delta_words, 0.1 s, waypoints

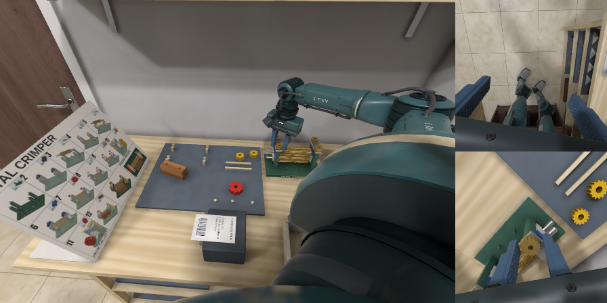R 185 464 570, 0 100 0, -79 0 61, 33. L -466 295 -59, 0 100 0, 32 0 95, 110. Base. Head -42 41. Camera 593, 0 66 75, 100 0 0

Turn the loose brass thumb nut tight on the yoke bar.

R up 1 ccw 30 L right 0 cw 1 B500500500 E501500
